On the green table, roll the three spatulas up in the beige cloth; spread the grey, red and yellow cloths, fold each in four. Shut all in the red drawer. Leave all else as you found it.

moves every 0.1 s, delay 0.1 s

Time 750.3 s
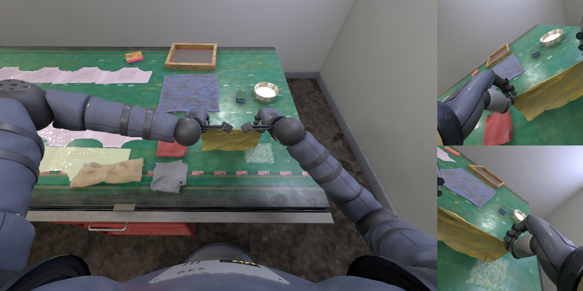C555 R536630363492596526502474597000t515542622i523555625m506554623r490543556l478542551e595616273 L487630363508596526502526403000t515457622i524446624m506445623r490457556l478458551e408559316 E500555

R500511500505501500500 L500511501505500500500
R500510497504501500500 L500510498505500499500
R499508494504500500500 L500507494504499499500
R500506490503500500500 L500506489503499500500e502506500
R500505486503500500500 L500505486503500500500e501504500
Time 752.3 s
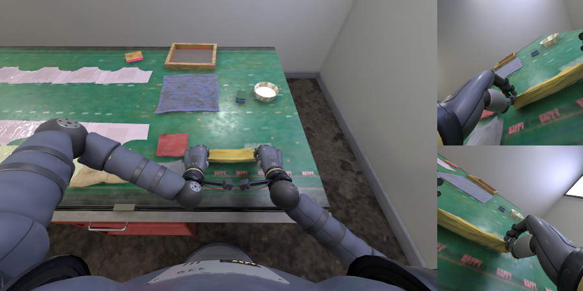C555 R536646340493587548505452588000t515543622i523554625m506554623r490543556l478542551e598622240 L487646340508587549504549413000t515457622i524446624m506445623r490457556l478458551e414580313 E500555

R500509488502500500500 L500509489503500500500e497521489
R500509488503500500500 L500509488502500500500e495523486
R499509488503500500500 L499508488503500500500e495521486
R499508488503500500500 L499508488503500500500e496521485
R500508488503501500500 L500509488503500500500e497521485
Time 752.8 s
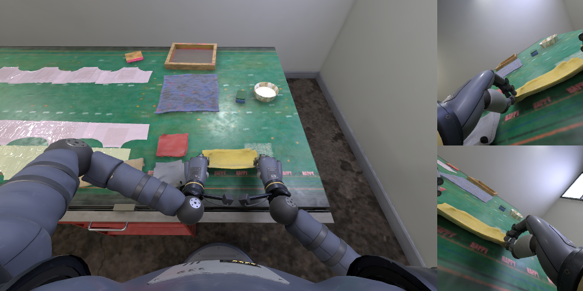C555 R536651333493585553505448585000t515543622i523554625m506554623r490543556l478542551e597622231 L487651333508584553504553415000t515457622i524446624m506445623r490457556l478458551e413591307 E500555

R500508488503501500500 L500509488503500500500e500517488
R500508488503500500500 L500508488503500500500e500516488
R500508488503500500500 L501508488503500500500e498518484
R501508488 L500508488502499500500e497519482
R500507490502500500500 L500506490502499500500e498515485
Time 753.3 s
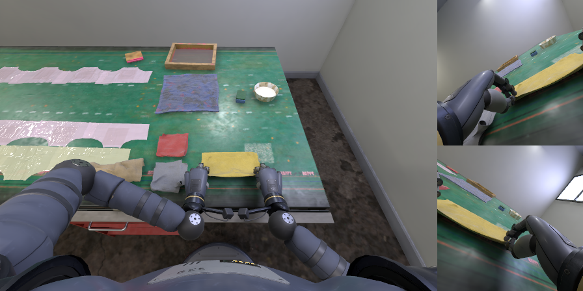C555 R536656326493582557505443582000t515543622i523554625m506554623r490543556l478542551e595621221 L487656326507581558505558418000t515457622i524446624m506445623r490457556l478458551e411603297 E500555

R500506493 L500505492502500500500e498510490
R500503496 Le499505495
hold
hold
hold
Rt502512495i499493497m500495498l500500501 L500500499t502489495i498507497m500505498
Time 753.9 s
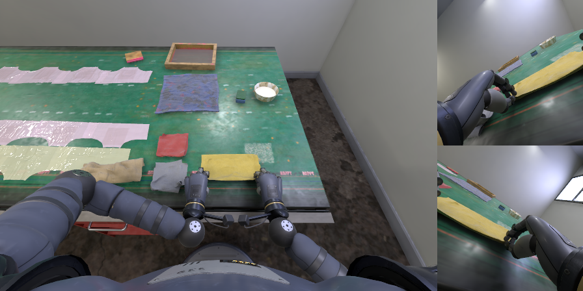C555 R536657324493581558505442581000t515543622i523554625m506554623r490543556l478542551e594621218 L487657324507580559505559419000t515457622i524446624m506445623r490457556l478458551e411606294 E500555

R500499499t501500499i500502499m500503500r500498503l500500503 Lt501500499i499498499m500497500r500502503l500500502
Rt500487502i500511501m500512502r500499505l501498506 L500499498t501513502i500488501m500489502r500502507l501503505
R500499498t500482502i500514501m500515502r500498506l501498507 Lt500518502i500485501m500486502r500502508l501503507
Rt499483502i500512501m500512502 Lt500517502i500487501
R500499499t500491501r500500502l501499503 L500499498t500508501i500494500r500501503l500500504
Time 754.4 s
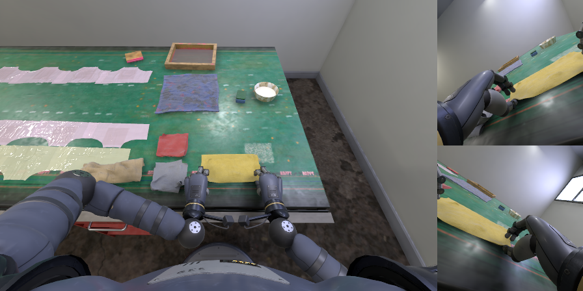C555 R536657323493581558505442581022t515529624i523566625m506566625r490541562l478540557e595621218 L487657324507580559505559419022t515471624i524434625m506433625r490459564l479461557e411606294 E500555

R500499499r500500502
R500499498r500500502 L500500498
Rr500500502
R500500498t500501500r500500502 L500499499
L500499499
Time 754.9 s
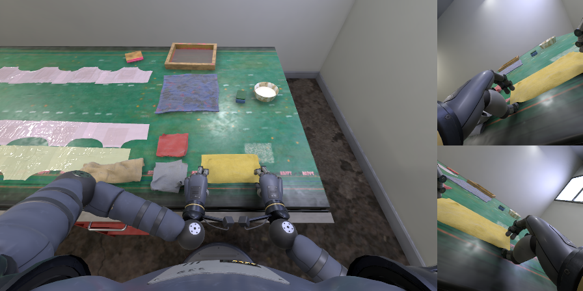C555 R536657323493581558505442581031t515524625i523570625m506569625r490541565l479539559e595621218 L487657323507580559505559419030t515476624i524430625m506431625r490460566l478461560e411606294 E500555

hold
hold
R500497495t500495500i500505500m500505500 L500497495499500500500t500505500i500495500m500495500e496503494
R500493490499500500500 L500493490497500500500e492505489
R500487490497499500500 L499487490496502500500
R502483495494498500500 L498482495494504500500i500499500
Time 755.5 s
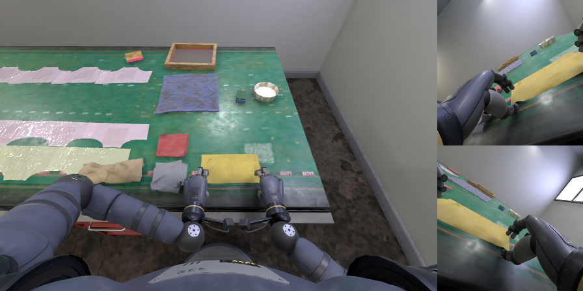C555 R536655319493582557505443582038t515520625i523574625m506574626r490541566l479539559e597619216 L486655320508582557505556418039t515480624i524426625m506426625r490460566l478461560e408607291 E500555

R505479500492493500500 L495479503492507501500
R507477503490489500500 L494478508490510501500
R506480503490487499500 L495481510491512501500
R503485502492487499500 L496485510492513501500e475467507
R500490501493487499500 L498490509493513501500e480468507
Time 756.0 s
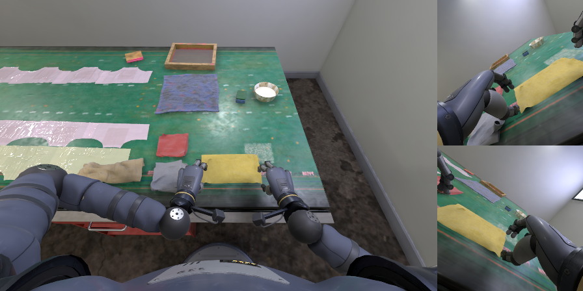C555 R538644319486590542489457589040t515520625i523574625m506574626r490541566l479539559e614608229 L484644322514590541488543410040t515480624i524425625m506426625r490460566l478461560e395592295 E500555

R498493501494487498500 L500493510494513501500
R497494502495487498500 L502494512495513502500
R496495502495487498500 L503495513496513503500
R495495501496487498500 L503495514497514503500
R494496501497486498500 L504496514497514502500
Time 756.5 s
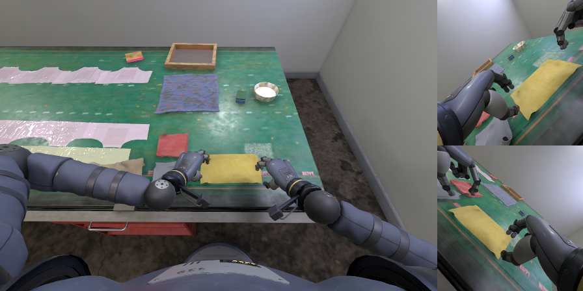C555 R537641319481594529468466588040t515520625i523574625m506574626r490541566l479539559e622599240 L485641327519594529467534412040t515480624i524425625m506426625r490460566l479461560e390581297 E500555

R493497501497486498500 L505496514497514503500e499476509
R493497501497486497500 L505496514497513503500e502475511
R493497501497486497500 L506497514497513503500
R492497501498486497500 L507498513498514503500
R491498502498486497500 L507498512498514503500
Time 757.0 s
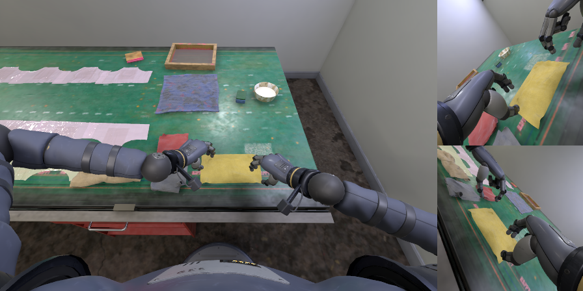C555 R533639319480596518444473578040t515520625i523574625m506574626r490541566l479539559e626591252 L488639334520596518443526422040t515480624i524425625m506426625r490460566l479461560e390568302 E500555

R491499501498486497500 L506498512498514503500
R490499501498487497500 L507499512498514503500
R490499502499487496500 L508500511497514503500
R489500503500485495500 L510500510497515503500
R488501503500484494500 L513501510497516503500
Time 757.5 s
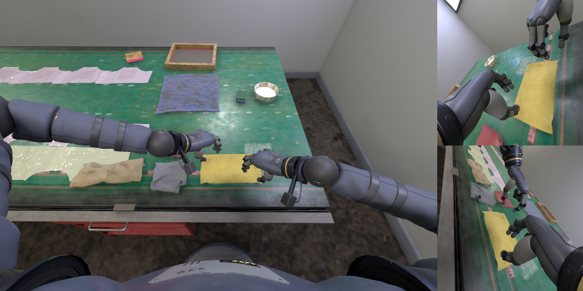C555 R528638320483598510424480561040t515520625i523574625m506574626r490541566l479539559e626588263 L492639341518598509422519440040t515480624i524425625m506426625r490460566l479461560e396555309 E500555

R487502504501484494500 L515502511497517503500
R486503505502484494500 L516502512497517503500
R485504505503484494500 L517503511497517504500
R485504505503484494500 L518504510497518504500e554480512
R485505505503484495500 L518505509498517504500e546492508
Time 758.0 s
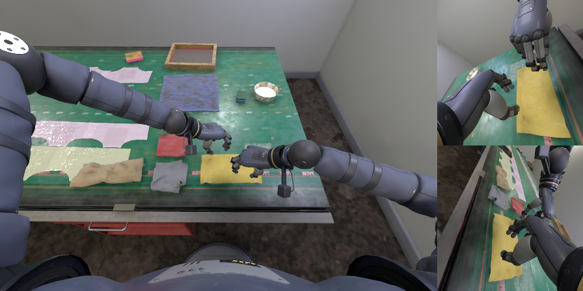C555 R521640322491599509407489534040t515520625i523574625m506574626r490541566l479539559e619590276 L500640346512599498406511467040t515480624i524425625m506426625r490460566l479461560e420538319 E500555

R485506505504485495500 L517506508498516504500e537503506
R486507505505487496500 L516506507498515503500e530510505
R488508504504489497500 L513508505498513503500e525513504
R491508503503491497500 L511509504499510502500e520514503
R494509503503493498500 L509509504500507502500e516513502
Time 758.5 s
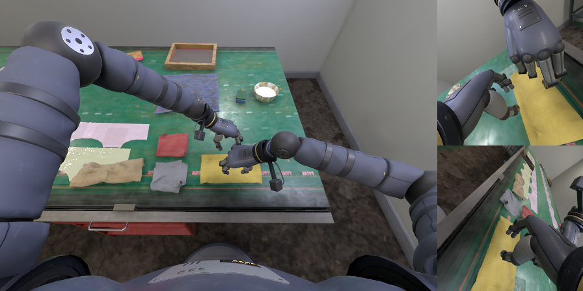C555 R513644325497599515400496507040t515520625i523574625m506574626r490541566l479539559e611592286 L509644350504600492400504496040t515480624i524425625m506426625r490460566l479461560e441540322 E500555

R496511502502496499500 L506511502500504501500e508513501
R498513500 L503513500500502500500e501517502
R499513499 L501514500e498516501
R499512500 L499513500e497515501
R500508500e499500501 L500507500e496510500
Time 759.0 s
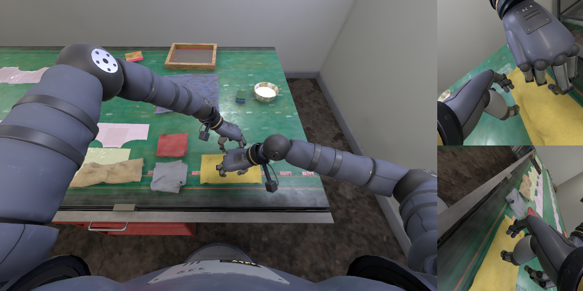C555 R511651326498598517400498500040t515520625i523574625m506574626r490541566l479539559e608595287 L511651352502600491400502504040t515480624i524425625m506426625r490460566l479461560e444549323 E500555

L500502500
hold
hold
hold
hold
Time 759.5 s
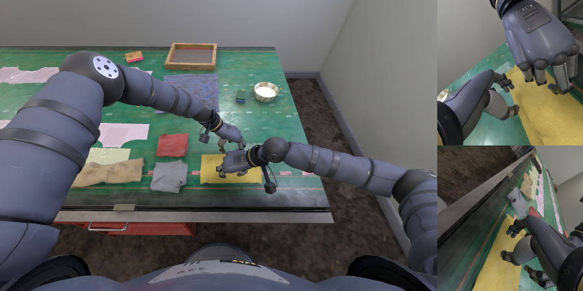C555 R511652326498598517400498501040t515520625i523574625m506574626r490541566l479539559e608594288 L511652352502600491400502504040t515480624i524425625m506426625r490460566l479461560e443550323 E500555

R500504500 L500503500
R499507499 L500507500
R499511499e500502499 L500512500e497515500
R500513499e497505498 L499514501e495518499
R499512499500499499500 L499513501e497515499
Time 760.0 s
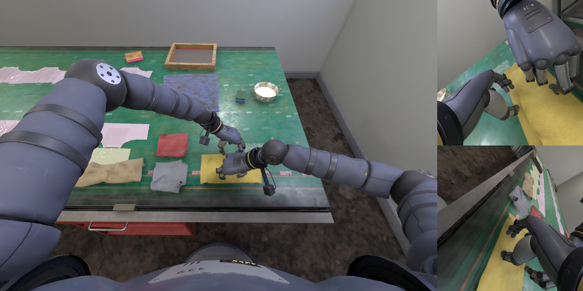C555 R511656326498598518400498501040t515520625i523574625m506574626r490541566l479539559e607595287 L511656352502600491400502504040t515480624i524425625m506426625r490460566l479461560e443554323 E500555

R499509499 L499509501e498510499
R500504499 Le498507500
R500501499 L500501500
hold
hold
hold
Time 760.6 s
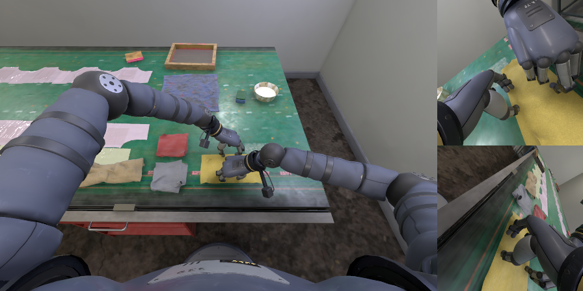C555 R511659326499598517400499500040t515520625i523574625m506574626r490541566l479539559e606597287 L511659352502600491400502504040t515480624i524425625m506426625r490460566l479461560e442559323 E500555

R500501500 L500501500
R500503500 L500503499
R500505501 L500503499
R500505501 L500503499
R500505501 L500504499
Ri501501500
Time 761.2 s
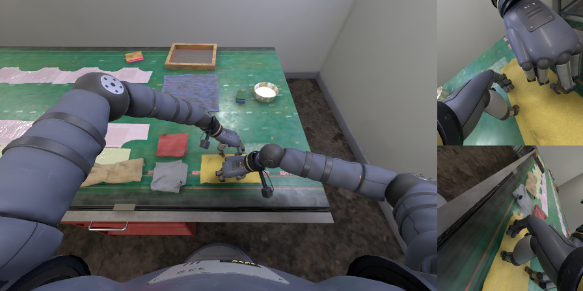C555 R511660326498598518400498500040t515519625i523574625m506574626r490541566l479539559e606597287 L511660352502600492400502504040t515481624i524425625m506426625r490460566l479461560e442560323 E500555

L500505500
hold
Lm501499500
hold
Rt500502500
Ri501502501 Lm500499501
Rt500505500i500498501m500495500 Lt500496500i500503500m500503500
Rt500513500i500489501m500488500 Lt500488500i500511500m500511500
Ri500489500 L499504499i500511500m500512500
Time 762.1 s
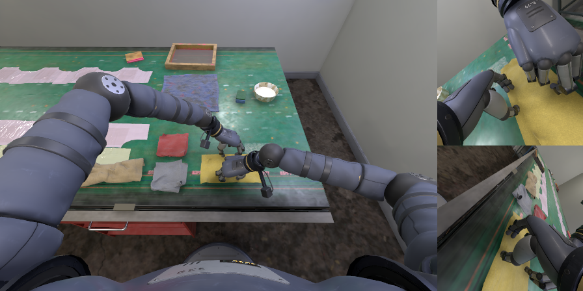C555 R511660327498598518400498500037t515520625i524572626m506572626r490541566l479539559e606597287 L511660353501600492400502504039t515481624i524427625m507427625r490460566l479461560e443560323 E500555

Rt500505499i500495499m500497499 Lt500495499i500501500m499501500
Rt501513496i499489497m500494497r500500498l500501498 Lt501484497i499504499m499504499r500499498l500500498
Rt502519494i498486496m500490496r500500497l500500497 L503504499t502477494i499508498m499508497r500500497l501500497
Rt502519494i498486497 Lt502474493i499511497m500510496
Rt501511496r500500497l501500497 Lm500507497r500500497l501499497
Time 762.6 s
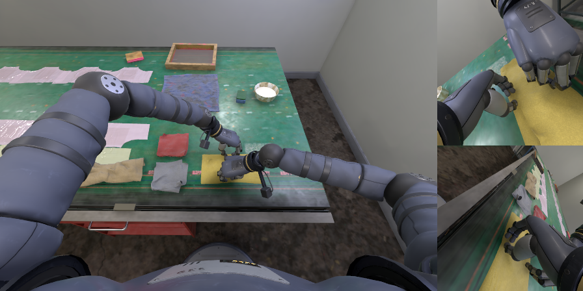C555 R510660326497598518400497500002t517542620i523562624m506557622r490541564l479539557e606597287 L511661352501600492400502504008t516463622i523440624m506440623r490460563l479461558e443559323 E500555

R504505501t500503499m500498500r500500497 Li499505499m500504499r500500497
Rt499498502m500499501l501501498 L500502500t500497499i499503500l500500498
R504506501t499494503i500496499m500501501r499500497l500500498 L500503500t500498500m500502500r500500497l500500498
Rt499494503i500497500m500501501l500500498 L500504500t500499501m500501501l500500498
Rt499494502m500502501r500501497l500501498 Lt499502502i500501500m500500501r500499497l500499498
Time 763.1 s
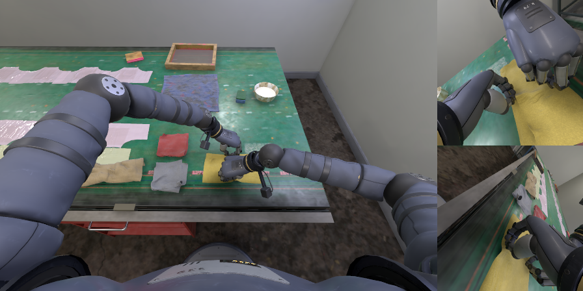C555 R510660327497598518400497499000t517544621i523559624m506555623r490540559l479540554e606597287 L512661352502600491400502504000t516455620i522443623m506444622r491460559l479460554e443561323 E500555

Rt499494502i501498500m500502501r500501499l500501499 L499505501t499504502i501500501m500499501l500499498
Ri501499500m500502501r500501500l500501501 Lt499505502i501499501r499499499
Rt499496501r500500502l500500502 Lt499506502m500498502r499498500
Rt500497501m500501501r500500503l500499503 L499505500t499506502i500498501r499499502l500500502
Rt500497501r500500503 Lt499506502m500497502r500500503l500501503
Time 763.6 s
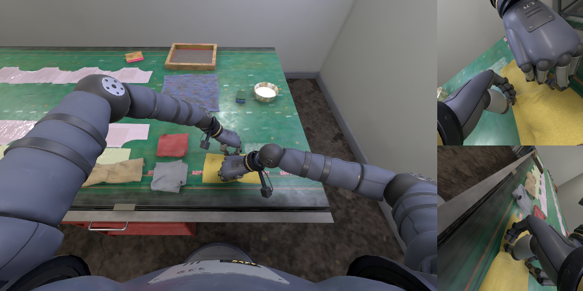C555 R510660327497598518400497500006t515537623i524559625m506557624r490541559l478540554e606597287 L512661352502600491400503504000t516458622i523444624m506445623r490458557l478459552e442561323 E500555

Ri500500501r500500503l501499502 Lr500501504
Rt500499500i500499500l501500502 Lm500497502r500501503l501501503
Rt500505499i499496500m500497499 Lt500499500i500501500m500500501
R504507500t501513496i499493498m500493497r500500499l500501499 L499504501t501492497i500504499m500504499r500500499l501500500
Rt502517493i499490496m499491496r500500497l500500498 Lt502486495i499507498m500506498r500499497l500500498
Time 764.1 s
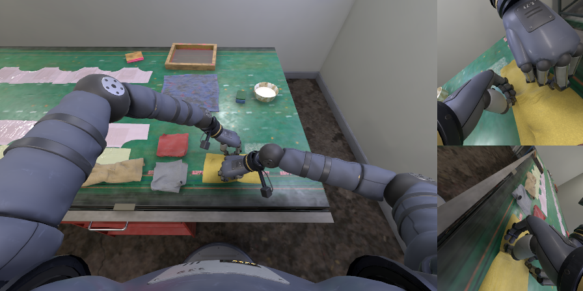C555 R510660327497598518400497500000t516541622i523558625m506555624r490541563l479540557e606597287 L512661352502600491400503504000t516458622i523445624m506445623r490459562l479460556e442561323 E500555

Rt502514494i499489496l500500498
R504506500t501509496m500495498r500500497l500501498 L498505500m500506497r500499497l500499498
R504506500r500500497l501501498 Lt501488495i499508497m500507497r500499497l501499498
Rl500501498 L498504500l501499498
Rt501510496m499495498r500501498l500501498 Lr500499498l500499498
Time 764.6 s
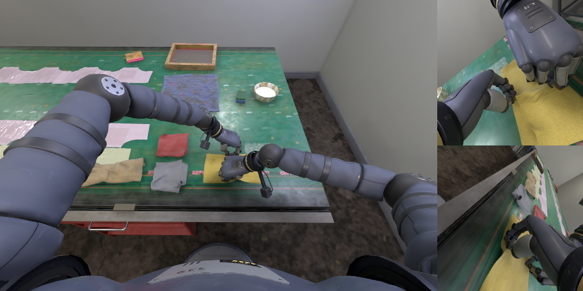C555 R510660327497598518400497500000t516546620i524555624m506552623r490541558l479541553e606597287 L512661352502600491400503504000t516455621i523445624m507447623r490458557l479459553e442561323 E500555

Ri498491497
Rr499501498l500501498 L499505500t501489495
R504507500m500494497r499501499
Rt501510496i498491497
L499504500
Rt501511495
R505506501i499491497
Rm500495498
Rt501511495
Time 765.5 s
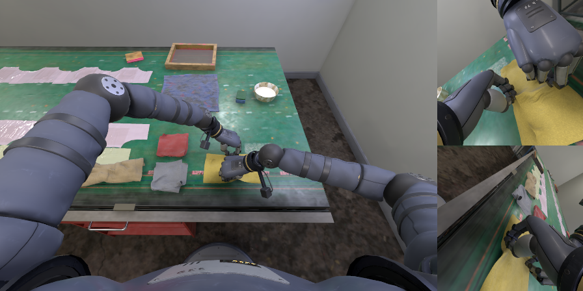C555 R510660327497598518400497500000t516547621i524554625m506550623r490543556l478542551e606597287 L512661352502600491400503504000t516454621i524445624m507447623r490457556l478458551e442560323 E500555

Ri498490496
hold
R504506500m499495497 L499503500
R504505500 L499502500
R504502500 L499499500e498501501
R504500500 L499497500i498508497e495499500
R503497500 L499494500e496498501
R501495500m500496498 L500493500m499506497e495497500
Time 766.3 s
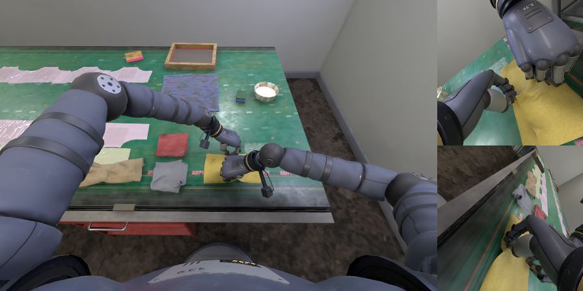C555 R511659326498598517400498500000t516548620i523552625m506548622r490543556l478542551e606597287 L511659352502600491400502504000t516454621i523447624m507448623r490457556l478458551e441560323 E500555

R500494500 L500493500e496497500
R500494500 L500494500e497497500
Lt502490496e499498500
hold
hold
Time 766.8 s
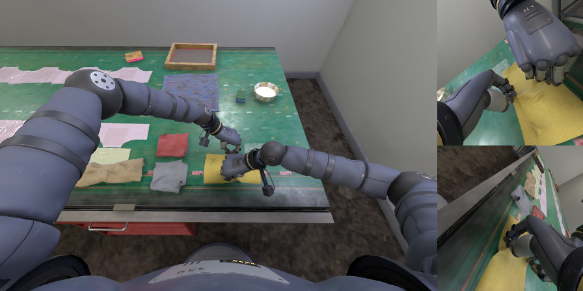C555 R511657326499598517400499500000t516548620i524553625m506548622r490543556l478542551e606596287 L511657352502600491400502504000t516452620i523447624m506449622r490457556l478458551e439558323 E500555

Rt500506498i498493497m500498499r500501498l500500499 Li498508497
R500499499t500502499i499497499m500502501r500501499l501500500 Lt499507504i500500502m500498503r500503510l501503508
R500497499t499486502i501510501m500515503r500499504l501498503 Lt499506504i500501501m500500503
R500495500t498471504i501519502m500523504r500497509l501497507 Lt499504503i500504500r500501508
R500494500t498464504i501523501m500526503r500498506l501498508 Lt500497499i499505498m500502499r500499502
R500494500t499475501i499519500m500520501l500499505 Lt501487495i498509497m500506496r500499498l500499498
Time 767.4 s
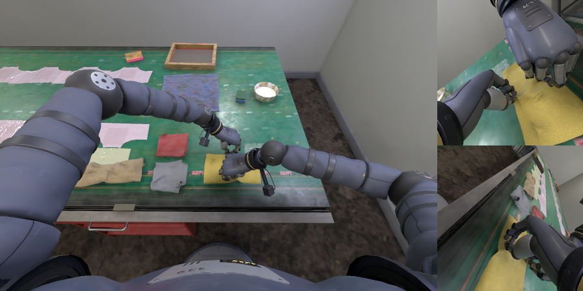C555 R511656326499598517400499500011t516536623i525562626m506562625r490541560l479540554e607595287 L511657352502600491400502504000t516457624i524446626m506449625r490460565l479461559e439558323 E500555

R500494500i499511499r500500502 Lt500494497i499505498m500503498r500500497l501500497
R500495500l500500502 Lt499499500i499503500m500501500r500500497l501500497
R501496500t500499500m500502499r500500502 Lt499499500i499503499r500500497l500500498
Ri500500499m500500499r500500502 Lr500500497l500499498
R501499500 Lt500497499r500499498
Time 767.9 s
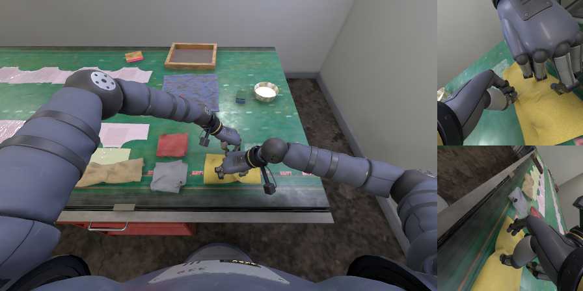C555 R511653326499598517400499500055t514512624i524582626m506582626r490541564l478539560e607594288 L511657352502600491400502504000t516457624i524448626m506450625r490460562l479461556e439558323 E500555

hold
R501499500499500501500
hold
R502500500498501500500 Lt500498499
R502500499
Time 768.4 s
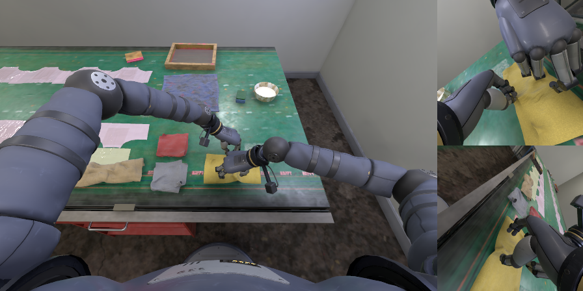C555 R512652326498599517400498500055t514512624i524581625m506581625r490540566l478539560e608594287 L511657352502600491400502504000t516456624i524448626m506450625r491459560l479460555e439558323 E500555

R503500500498500500500
Li500502499
R502500500498500500500
R501500500
hold
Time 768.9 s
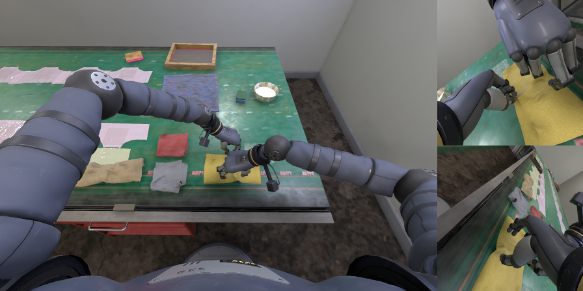C555 R513652326498599513400498500055t514512624i524581625m506581625r490540566l478539560e608593287 L511657352502600491400502504000t516456624i524448625m506450625r491459560l479460555e439558323 E500555

hold
R500502500
R500505500
R500508499
R500509499
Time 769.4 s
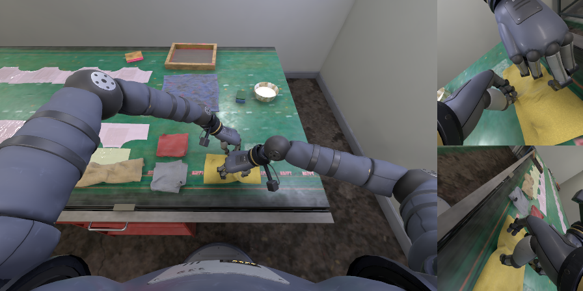C555 R513654326498599512400498500055t514512624i524581625m506581625r490540566l478539560e608594287 L511657352502600491400502504000t516456624i524448625m506450625r491459560l479460555e439558323 E500555

R500509500499499501500
R500509500 Li499503499
R500508500
R500506500
hold
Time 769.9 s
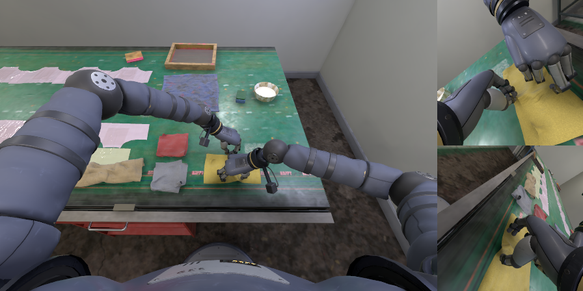C555 R513659326497599511400497499055t514512624i524581625m506581625r490540566l478539560e607595287 L511657352502600491400502504000t516456624i524448625m506450625r491459560l479460555e439558323 E500555

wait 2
R500501500
R500502500
R499504500
R499504500
R500503500
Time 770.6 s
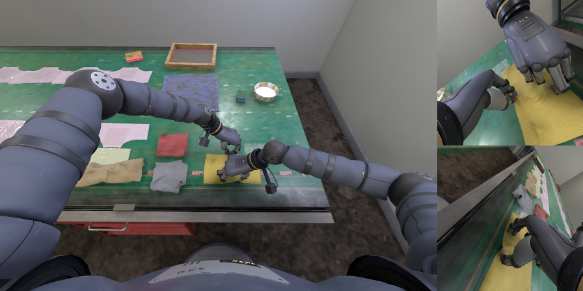C555 R513660326497599512400497500055t514511624i524581625m506581625r490540566l478539560e607596287 L511657352502600491400502504000t516456624i524448625m506450625r491459560l479460555e439558323 E500555

Rt501502501
hold
L500500500
R501504500t501502500
hold
Rt501503500
Rt501508500i500491500m500492500 L500501501
Rt500512500i500488500m500488500 L501503501
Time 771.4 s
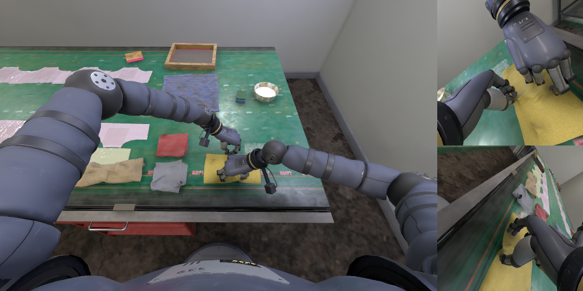C555 R513660326498599512400498500055t515512624i524581625m506581625r490540566l478539560e607596287 L511657352502600491400502504000t516456624i524448625m506450625r491459560l479460555e439558323 E500555

R501504500i500488500m500488500 L501504500
R501504500t500499500i500489500m500488500 L501504500
R501503500500500501500t501504499i499499500m500499499 L501505500t500490496i498506498m499504498
Rt501514498i499495499m500496498r500500498l500500498 L501505500t501482493i497510497m499508496r499500499l500499499
R503504500t502524496i498491498m500494497r500500497l501500497 L501504500t501481492i497511496m499509495r499499498l500499498
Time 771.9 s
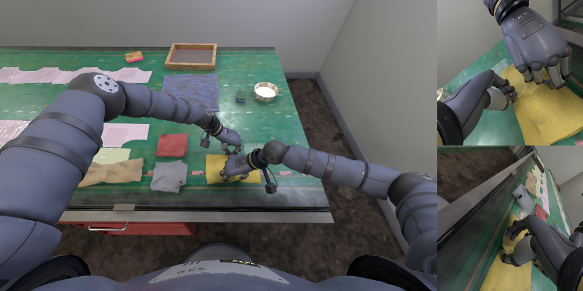C555 R513660326497599512400497500038t514514624i524569626m506565625r490540566l478539560e607596287 L512659352502600491400502504000t516456623i524448625m506450625r491459560l479460555e440560323 E500555

Rt502524495i499490497m500492497 L501504499r500499497
Rt502519496i499490498m500492498r500500497l501501497 L501504499l500499498
R502504500t501510497i500491498m500494499r500500497 Lr500499498
Rt501506499i500492499m500495500l500500498 L500502500
R504504500t501506498i499491498m500495499r500500497l500500498 L501502500r499499499l500500499
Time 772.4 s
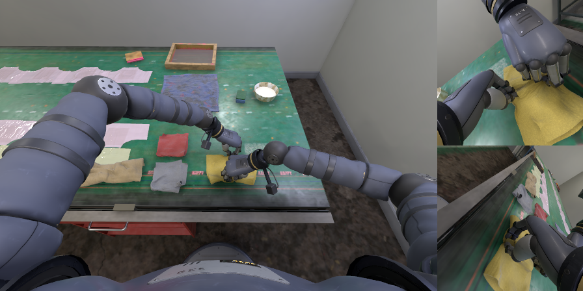C555 R514660326496599512400496500003t516540620i523561624m506557622r490541561l479540556e608596286 L512660351502600491400502504000t515451622i524449625m505451624r490458557l478458552e441561323 E500555

R504505500t501507498i499491498m499494499l500500498 L502503500
R505506500t500505499r500501497l500501498
Rt500503500i499493499l500501498 L501503500r500500499
Rt500500501i500494499m500497500r500501498l500501498
Rt500498501i500495499m501498500r500501499
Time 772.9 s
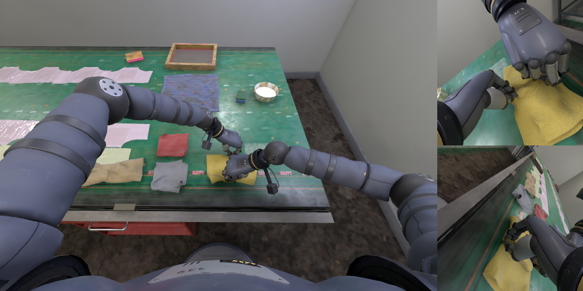C555 R514660327496599512400496500001t516540621i523559625m505555623r490541557l478541553e608596286 L513661352502600492400502504000t515451622i524450625m505452624r490457556l478458551e442562323 E500555

Rt500497501i500496499m501498500r500502499
Rt499496502i500496500m500499501r500501501l500500501
R505506499t500501500i499494499m500497499r500500502 L501504500
Rt501509497i499491497m499494497 L502504500
R506507499t502516494i498487495m499491496r499500500l501500500
R506506500r499501499l501500499 L502504500
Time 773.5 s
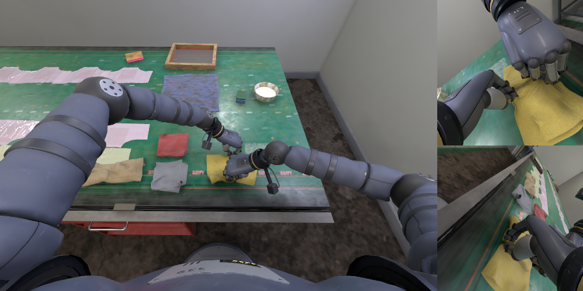C555 R514660327496599512400496500003t516538622i523558626m506553624r490542558l478541553e608596286 L513661352502600492400502504000t515451622i524450625m505452623r490457556l478458551e442562323 E500555

R507506500i498488496r500501498 L503504500
hold
Ri498488496m500491496 L503504500
Rt501514495l500501499
hold
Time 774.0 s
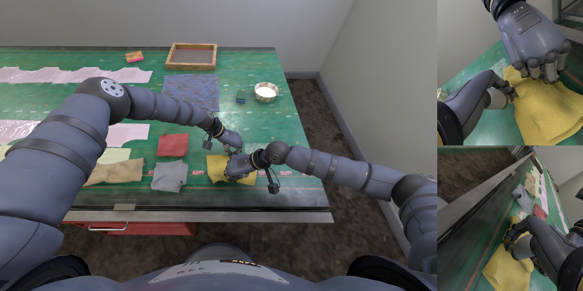C555 R515660327496599512400496500000t516540622i524556626m506553625r490543556l478542551e609596286 L514661352502600492400502504000t515451622i524450625m505454623r490457556l478458551e442562323 E500555

Ri498488496m499490496
Rt501515494m499490495
Ri497487495
Rm500490495
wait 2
R506505500 L502503500
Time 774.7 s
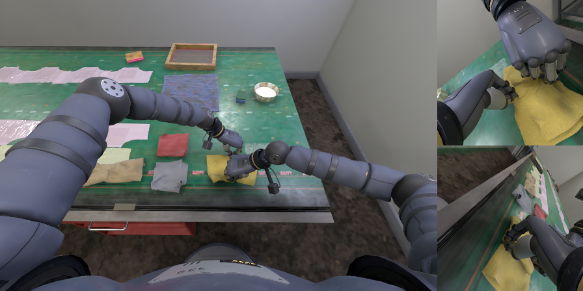C555 R515660327496599512400496500000t515540622i523556626m505552625r490543556l478542551e609596286 L514661352502600492400502504000t515451622i524450625m505454623r490457556l478458551e442562323 E500555

R505504500 L502501500
R504502500 L502498500e496502500
R503499500 L501496500e495500500
R502497500 L500494500e495498500
R501495500 L500493500e496496500
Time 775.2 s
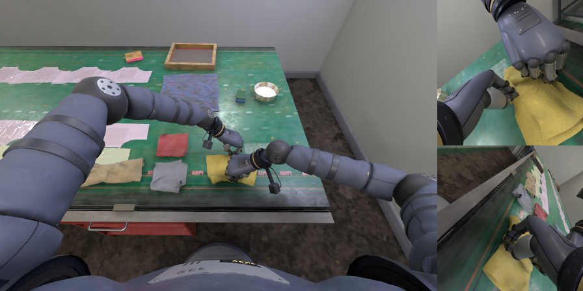C555 R515659326497599512400497500000t515540622i523555625m505552625r490543556l478542551e609595285 L514659351502600491400502504000t515450622i524450625m505454623r490457556l478458551e441562323 E500555

R500494500m500490495 L500493500e496497500
R499494500 L500493500e495499500
R499495500 L500493500
R500495500t502516494 L500494500t502490495i497507496m501503498r500499499l500499499
R500494500 L500493500t500499499i499502499m501499501r500499498l500499498
